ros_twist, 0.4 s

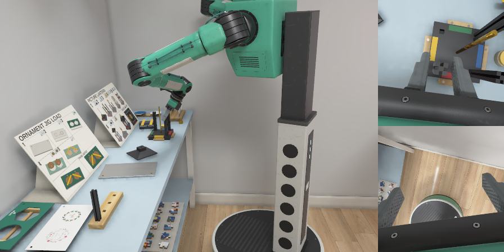R 229 -548 465, 30 -20 -93, -66 -75 -6, 110. L 557 77 123, 49 23 -84, 43 -90 0, 30. Base. Camera -455 1359 637, 52 -78 -33, -84 -54 -5

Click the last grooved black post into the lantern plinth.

right_twist: {linear: {x: 0.000, y: 0.000, z: 0.000}, angular: {x: 0.00, y: 0.00, z: 0.00}}
right_gripper: {position: 0.110}
left_twist: {linear: {x: -0.005, y: 0.012, z: 0.109}, angular: {x: 0.00, y: 0.00, z: 0.02}}
left_gripper: {position: 0.030}
cmd_vel: {linear: {x: 0.000, y: 0.000}, angular: {z: 0.000}}
